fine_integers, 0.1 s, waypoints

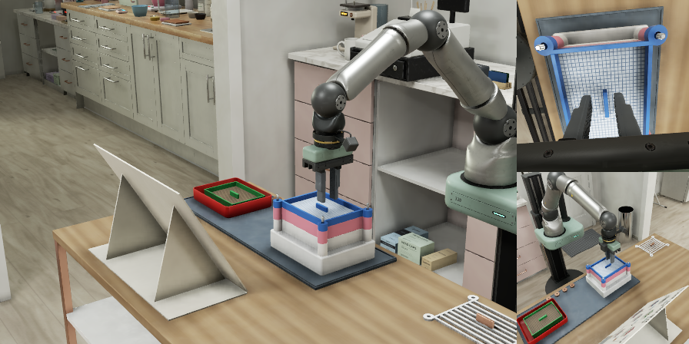R 647 30 158, 1 0 -100, 100 0 1, 26. Base. Camera 1654 1273 771, -52 -79 -33, -83 56 -2
64692,2977,15843,22182,22221,127,2593,0,0,0

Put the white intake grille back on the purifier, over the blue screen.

63896,9819,16141,22267,22131,101,2593,-1,-19,1
